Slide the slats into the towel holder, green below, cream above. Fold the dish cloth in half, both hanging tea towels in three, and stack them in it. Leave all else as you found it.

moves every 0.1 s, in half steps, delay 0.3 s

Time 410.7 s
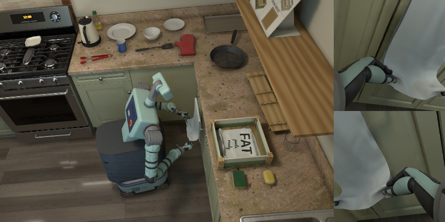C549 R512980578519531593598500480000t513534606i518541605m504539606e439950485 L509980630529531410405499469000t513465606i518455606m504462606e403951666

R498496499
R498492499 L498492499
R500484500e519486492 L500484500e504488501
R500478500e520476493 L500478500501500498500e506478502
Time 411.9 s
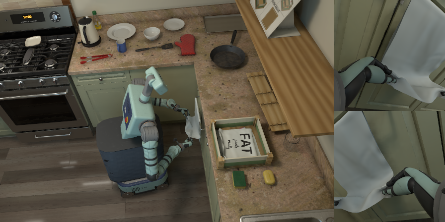C549 R512968579519531593598499480000t513534606i518541605m504539606e443938483 L509968630529531410405501469000t513465606i518455606m504462606e403939667

R497456500e502452504 L500456500e507452498
R498456499e500452503 L500456500e506452499
R498462499e498454506 L498460499e507452498
R498462499e497454508 L498460499e505452496
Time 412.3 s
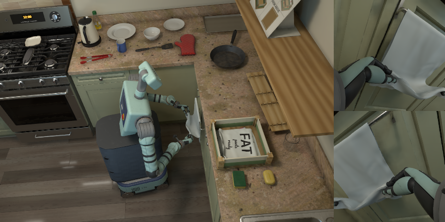C549 R512958579519531593598499480000t513534606i518541605m504539606e445926482 L509958631529531410405501469000t513465606i518455606m504462606e404927667

R498456499e499452504 L500456500e505452496
R498458499e498454506 L498458499e505452496
R498460499e498454506 L498460499e504452498
R498458499e499454504 L497460500e505452496
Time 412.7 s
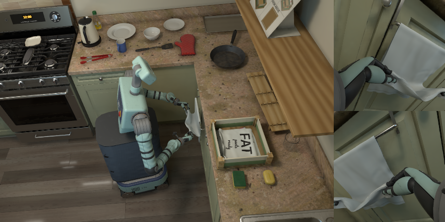C549 R512948579519531593598499480000t513534606i518541605m504539606e444916483 L509948630530531410405501469000t513465606i518455606m504462606e404916667

R500456500e501454506 L497456500e504452498
R500458500e498456506 L498458499e506452499
R498460499e498456506 L498460499e507454498
R498458499e499456504 L498456499e504454498
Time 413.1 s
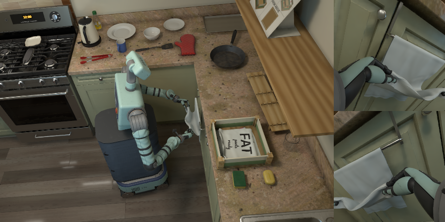C549 R512939578519531593598499481000t513534606i518541605m504539606e443905484 L509939631529531410405501469000t513465606i518455606m504462606e405906666

R498458499e499456504 L498456499e504454498
R498460499e498456506 L500458500e507454498
R498460499e498456506 L500460500e505454496
R498460499e498458506 L498460499e505454496
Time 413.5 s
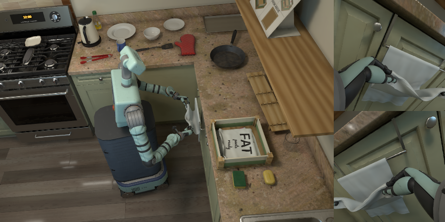C549 R512930579519531593598499480000t513534606i518541605m504539606e442895486 L509930630529531410405501469000t513465606i518455606m504462606e405895666

R498456499e496458505 L497458500e503454500
R497456500e498458503 L497458500e504454501
R497460500e498458506 L498460499e504456498
R498460499e499458504 L498458499e506454499
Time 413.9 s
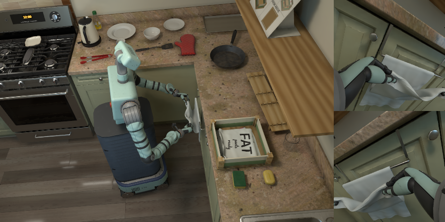C549 R512923578519531593598499480000t513534606i518541605m504539606e441886487 L509923630529531410405501469000t513465606i518455606m504462606e406885665

R498460499e498458506 L498458499e504454498
R498458499e496458505 L497458500e504454498
R498456499e498458503 L497458500e504454501
R498458499e498458503 L498458499e504454501
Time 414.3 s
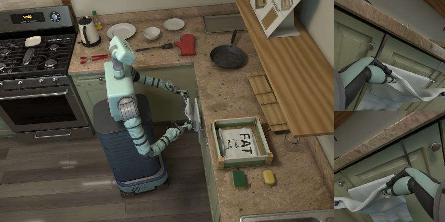C549 R512913579519531593598499481000t513534606i518541605m504539606e440876487 L509913630529531410405501469000t513465606i518455606m504462606e406875665

R498460499e496458505 L500458500e504454498
R498460499e496458505 L498458499e505454496
R497458500e496458505 L498458499e504454498
R497458500e496458505 L498458499e504454501
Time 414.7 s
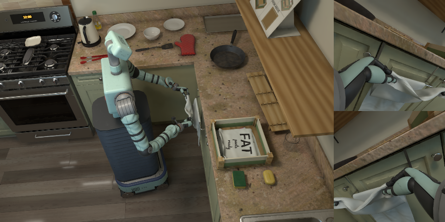C549 R512904578519531593598499480000t513534606i518541605m504539606e439867488 L509904630529531410405501469000t513465606i518455606m504462606e407865665

R498460499e496458505 L497458500e504454501
R498456499e495458504 L497456500e503452502
R498456499499500502500e495458504 L498458499500500503500e504454501
R498458499e496460505 L498458499e504454501
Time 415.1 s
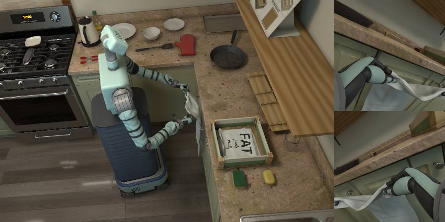C549 R512896579519531593598499480000t513534606i518541605m504539606e438857489 L509896630529531410405501469000t513465606i518455606m504462606e408854664

R498460499e496460505 L498460499e504454501
R498464499e500460507 L498466499e507456498
R498470499e502460507 L498470499e509458494
R498478499e501472506 L497476500e507468498
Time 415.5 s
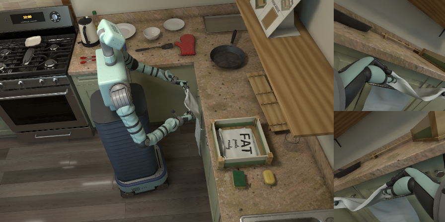C549 R512886578519532593598500481000t513534606i518541605m504539606e437848490 L509886630529531410405500469000t513465606i518455606m504462606e408844665

R498484499e498486503 L498482499e505480504
R498492499e496496502 L498490499e502490507
Re497502500 Le502496507
hold
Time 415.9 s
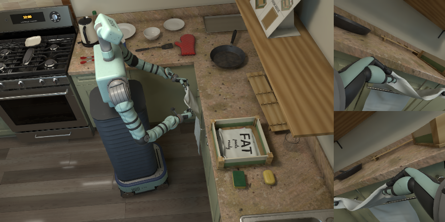C549 R512881578519532593598500480000t513534606i518541605m504539606e437840491 L509881630529531410405499469000t513465606i518455606m504462606e410835664

hold
hold
hold
hold
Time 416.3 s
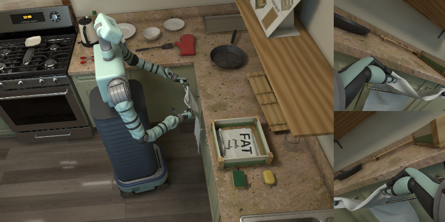C549 R512881578519532593598500481000t513534606i518541605m504539606e437840492 L509881630529531410405499469000t513465606i518455606m504462606e410834665

hold
hold
hold
Re479510514
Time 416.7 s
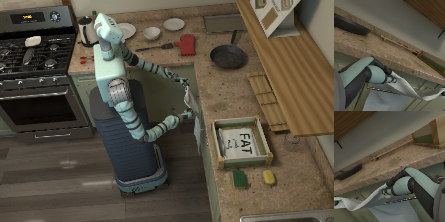C549 R512881578519532593598500480000t513534606i518541605m504539606e437840492 L509881630529531410405499469000t513465606i518455606m504462606e410834665

R497494500e457520530
Re459518532
R498498499e473510522
Re486504515
Re492502507
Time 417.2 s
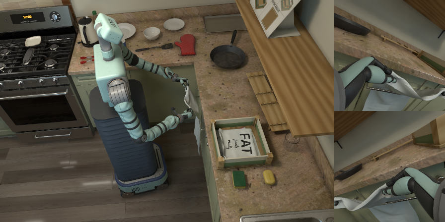C549 R512880579518532593598500481000t513534606i518541605m504539606e432842495 L509880630529532410405499469000t513465606i518455606m504462606e410834665

R498496499e494502505
Re495502504
Re496502502
R498492499 L498492499
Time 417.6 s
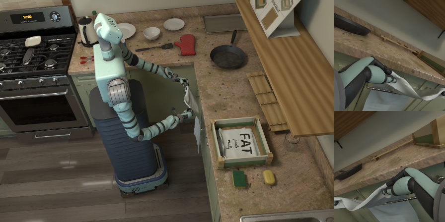C549 R512880579519532593598500481000t513534606i518541605m504539606e428843498 L509880631529531410405499469000t513465606i518455606m504462606e410834665

R501486498e496500502 L500486500
R503476500497500500500e494500501 L503476500504500501500
R506468499494500501500e493500502 L506466499507500500500
R510458497490500503500e491504506 L508458499507502500500
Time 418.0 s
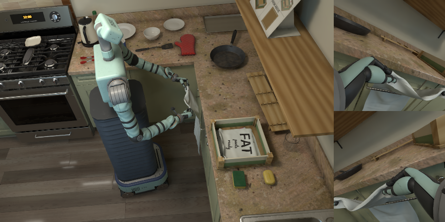C549 R512880579519532593598500480000t513534606i518541605m504539606e427844499 L509880630529532410405499469000t513465606i518455606m504462606e410834665

R513448500490500503500e493502510 L512448501509502502500
R514440501489500502500 L514440501510500503500
R516432499489500502500 L518432499512500504500e535426569
R520428500489500502500e518500506 L521428498512502504500e551408569
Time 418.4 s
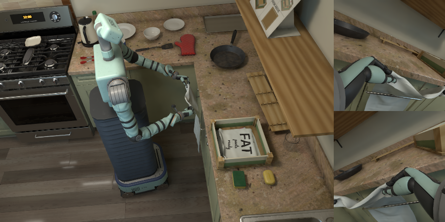C549 R514874578518536592598500481000t513535606i518541605m504539606e426844500 L510874631528536411405500470000t513465606i518455606m504462606e410830671

R524428498489500502500e535494496 L522426501512502504500e555398557
R527426498489500502500 L524426501512500504500
R528426499489498502500 L528428499512500504500
R530428500489498502500 L530428500512502504500
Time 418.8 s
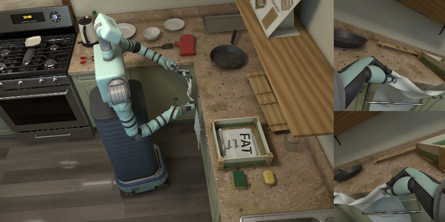C549 R518861579517544588598500481000t513535606i518541605m504539606e427844502 L515861631527544414405500470000t513465606i518455606m504462606e417815685

R532430501489500502500 L533428500510502503500e550408507
R532430501489500502500 L533428500510500503500e543414500
R532428501492500501500 L531428498510500503500e539416494
R530428500492500501500 L528426499509500504500e534414491
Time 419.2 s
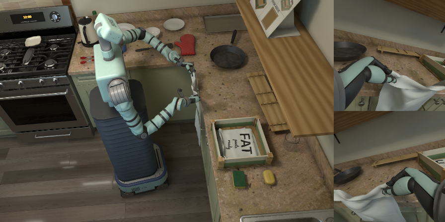C549 R524846578516552584598500482000t513535606i518541605m504539606e437842503 L521846631526552419405500470000t513465606i518455606m504462606e429793692

R527428498492500501500 L526428499508500503500e534416485
R522426497494500501500 L522426497506502502500e528416483
R517424498494500501500 L518424496506500502500e519418482
R512422497 L512422497
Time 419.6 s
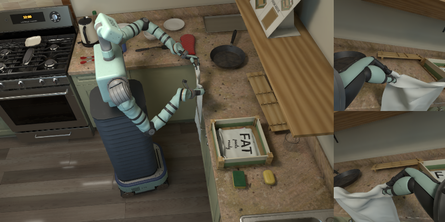C549 R532831579515558580598500481000t513535606i518541605m504539606e449838507 L529831632525558423405500469000t513464606i518455606m504462606e438774691

R510422497 L508422496
R507424498 L506424495502502501500
R505424496 L506422495
R505424496 L504422495
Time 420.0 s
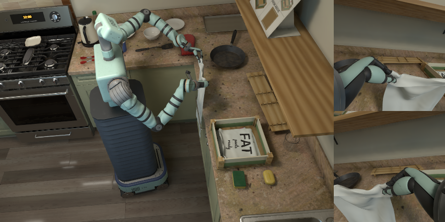C549 R536817579514561578598500482000t513535606i518541605m504539606e460831510 L533817632524561425405500469000t513464606i518455606m504462606e441756688

R504422495 L504424495
R502422497 L504424495
R502424497 L502422494
R501424496 L501422496
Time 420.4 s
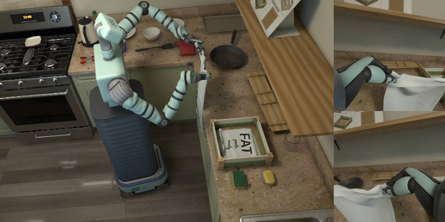C549 R538798578515562577598500481000t513535606i518541605m504539606e469824513 L535798631524562425405500470000t513464606i518455606m504462606e441740683

R499422494 L499422494
R498422496 L496422495
R495422496 L496422495
R495424496 L496424495500500500500
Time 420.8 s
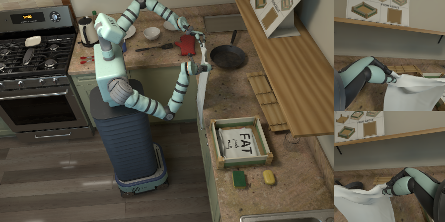C549 R540782578514562577598500481000t513535606i518541605m504539606e478815516 L536782631524562425405500470000t513464606i518455606m504462606e439725676

R496426495 L495426496
R495430496 L495432496
R495438496 L496438495
R495448496 L495448496e493482480
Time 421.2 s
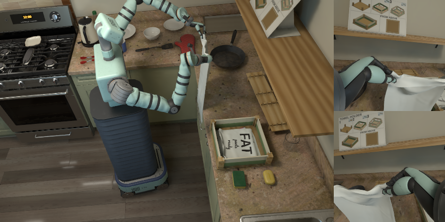C549 R539765577514562577598500481000t513535606i518541605m504539606e486803519 L536765630524562425405500470000t513464606i518455606m504462606e435713668

R495456496 L495458496e493492490
R496464499 L497466498e496496495
R496474499 L497474498e501498496
R497482498 L497480498
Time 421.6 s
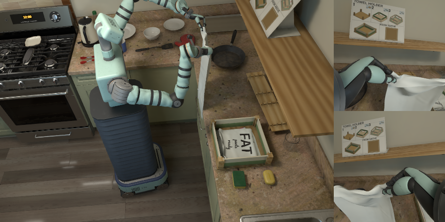C549 R539752576514562577598500482000t513535606i518541605m504539606e490792521 L536752630523562425405500470000t513464606i518455606m504462606e432706662

hold
hold
hold
hold
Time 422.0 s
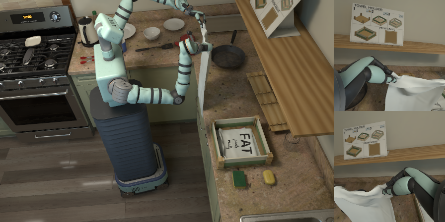C549 R539746576515562577598500481000t513535606i518541605m504539606e492788522 L535747629523562425405500470000t513464606i518455606m504462606e431705661

hold
R496496499
R494496498
hold
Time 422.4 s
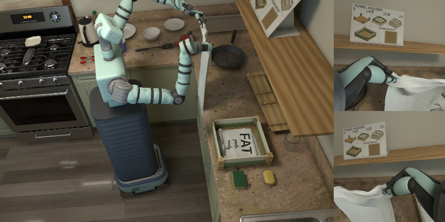C549 R539746576515562577598500481000t513535606i518541605m504539606e492788522 L536746629524562425405500470000t513464606i518455606m504462606e430705661

hold
hold
hold
hold
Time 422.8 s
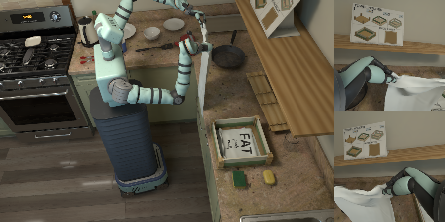C549 R539746576515562577598500481000t513535606i518541605m504539606e492788522 L535746629524562425405500470000t513464606i518455606m504462606e430705661

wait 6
R496496499 L496496499500498497500
R496494499 L496494499502496494500
R494492498 L494492498503496492500
R492490497 L491490496503494490500
R492490497 L491488496502492487500
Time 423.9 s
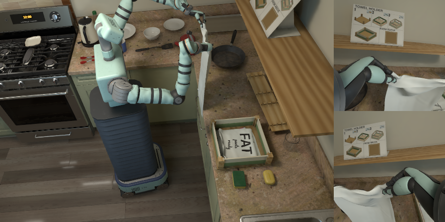C549 R539746576515562577598500481000t513535606i518541605m504539606e492788522 L535746629525562425405501469000t513464606i518456606m504462606e430705661

R494488495 L491488496504492485500
R494488495503500500500 L489486494505490484500
R491488496 L489488494505490484500
R491488496 L490488493508490483500
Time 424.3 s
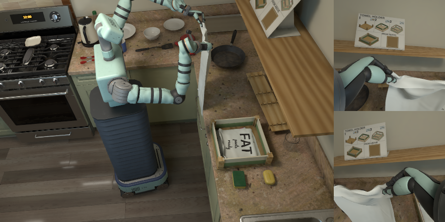C549 R538745576515561577598500482000t513535606i518541605m504539606e492787521 L535745629533561428407509465000t514464606i518456606m504462606e427704663

R492486497 L492488494508490483500e494514525
R492486497 L491488496505490484500e498524536
R492488497501500498500 L489488494506490485500e500530537
R491488496 L489488494508490483500e504530535
